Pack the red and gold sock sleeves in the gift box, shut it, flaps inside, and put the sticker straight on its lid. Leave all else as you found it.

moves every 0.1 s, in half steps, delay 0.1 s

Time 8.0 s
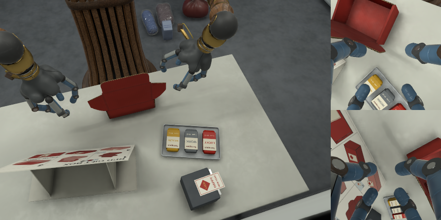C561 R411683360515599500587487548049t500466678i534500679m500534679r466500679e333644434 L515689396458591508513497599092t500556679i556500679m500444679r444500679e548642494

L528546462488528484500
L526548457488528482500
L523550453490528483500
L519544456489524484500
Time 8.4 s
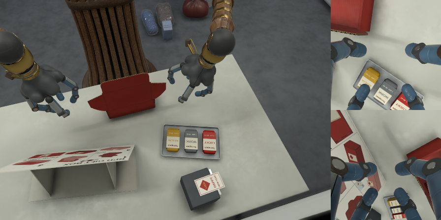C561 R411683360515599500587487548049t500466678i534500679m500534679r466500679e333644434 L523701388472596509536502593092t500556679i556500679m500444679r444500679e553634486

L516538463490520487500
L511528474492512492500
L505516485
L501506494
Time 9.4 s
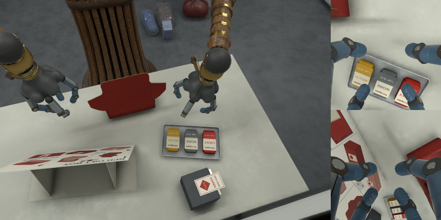C561 R411683360515599500587487548049t500466678i534500679m500534679r466500679e332644434 L528711378482598507550503587092t500556679i556500679m500444679r444500679e551631478

L496498500
hold
hold
hold
R497498501 B502501500
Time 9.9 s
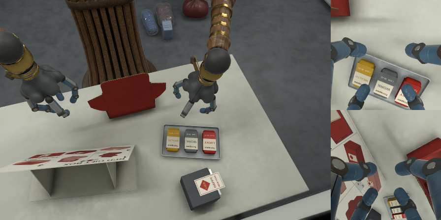C561 R411683360515599500587487548049t500466678i534500679m500534679r466500679e332644434 L528711378482598507550503587092t500556679i556500679m500444679r444500679e551632477

B508503499
B518505498
R501502498 B527508498
B533510498
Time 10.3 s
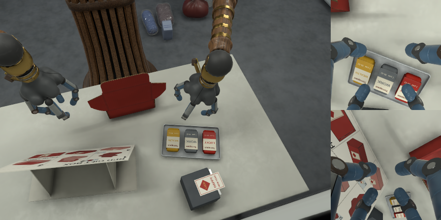C561 R412683357515599500587487548049t500466678i534500679m500534679r466500679e334644431 L529711375482598506550504587092t500556679i556500679m500444679r444500679e553631473

L501502498 B536511497
B534511497
B528509497
B520506498
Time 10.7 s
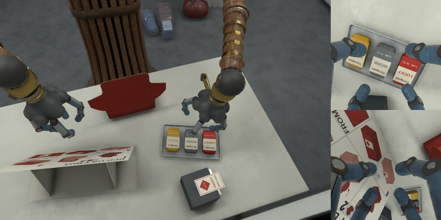C561 R419684340515599500587487547049t500466678i534500679m500534679r466500679e341644417 L536712357482598507551503586092t500556679i556500679m500444679r444500679e560631458

B510503499
hold
hold
hold
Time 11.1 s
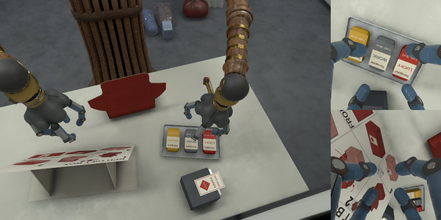C561 R420683338515599500587487547049t500466678i534500679m500534679r466500679e343644413 L537711354482598507551503586092t500556679i556500679m500444679r444500679e563632454

hold
hold
hold
hold
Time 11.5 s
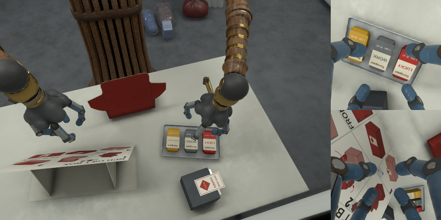C561 R420684338515599500587487547049t500466678i534500679m500534679r466500679e343644413 L537711354482598507551503586092t500556679i556500679m500444679r444500679e562632453

hold
hold
L502502501
L506510496499502497500
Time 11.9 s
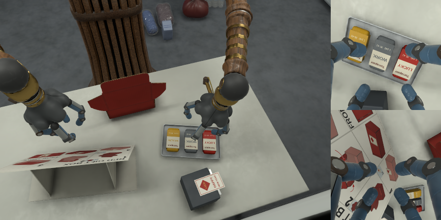C561 R420683338515599500587487547049t500466678i534500679m500534679r466500679e343644413 L537711354482598507551503586092t500556679i556500679m500444679r444500679e562632453

L510518493498508495500
L514524493494514493500
L518530493493520490500
L520534489492524488500
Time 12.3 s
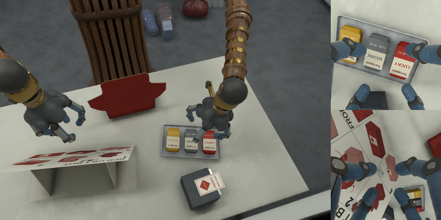C561 R420684338515599500587487547049t500466678i534500679m500534679r466500679e343644413 L541716352486599506558503582092t500556679i556500679m500444679r444500679e562631452

L520536489491524485500
L522536490491524485500
L519532491492520488500
L517526490493514490500
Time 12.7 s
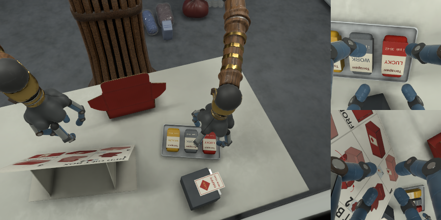C561 R420683338515599500587487547049t500466678i534500679m500534679r466500679e343644413 L546725350497600502572501569092t500556679i556500679m500444679r444500679e561631450

L514520493496508494500
L510514498
hold
L499500502
